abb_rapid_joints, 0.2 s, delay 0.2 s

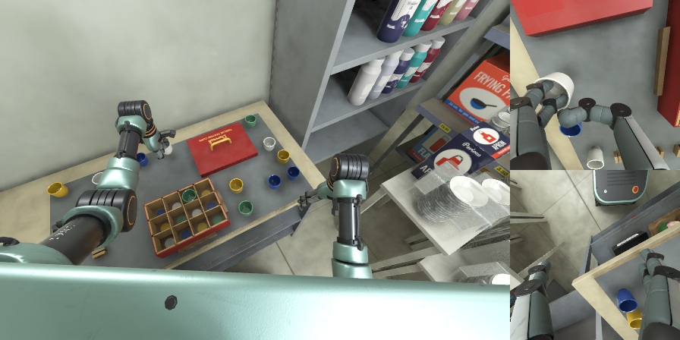R joints -1 -5 112 -6 -111 -92, 402 -216 971, 0 0 -100, 0 100 0, 126, tips 0 -75 146, 12 74 147, -12 74 147. L joints 34 16 58 14 -93 7, 584 384 959, 0 0 -100, -97 -26 0, 15, tips 0 -25 98, 12 -67 146, -12 -48 147. Torso joints 892. Base. Camera 123 4 1639, 52 2 -85, 4 -100 0
T_ROB_R: MoveAbsJ [-1.1,-5.3,112.2,-5.6,-110.9,-92.1], vmax, fine, tool0;
T_ROB_R: g_MoveTo 126.1;
T_ROB_R: Set_thumb [0.0,-74.9,145.6];
T_ROB_R: Set_index [11.5,73.7,146.7];
T_ROB_R: Set_middle [-11.5,73.7,146.7];
T_ROB_L: MoveAbsJ [34.2,16.5,58.4,13.6,-93.1,6.6], vmax, fine, tool0;
T_ROB_L: g_MoveTo 15.4;
T_ROB_L: Set_thumb [0.0,-25.2,98.4];
T_ROB_L: Set_index [11.5,-67.2,146.0];
T_ROB_L: Set_middle [-11.5,-48.2,146.8];
Set_torso [892.2];
Set_base [0.0,0.0,0.0];

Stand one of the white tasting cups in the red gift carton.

T_ROB_R: MoveAbsJ [-1.1,-5.3,112.1,-5.6,-110.9,-92.1], vmax, fine, tool0;
T_ROB_R: Set_index [11.5,73.6,146.8];
T_ROB_R: Set_middle [-11.5,73.6,146.8];
T_ROB_L: MoveAbsJ [18.1,15.7,88.2,15.6,-106.1,14.6], vmax, fine, tool0;
T_ROB_L: Set_thumb [0.0,-25.5,99.2];
T_ROB_L: Set_index [11.5,-72.2,144.4];
T_ROB_L: Set_middle [-11.5,-44.5,147.5];
Set_base [-0.1,0.0,0.0];
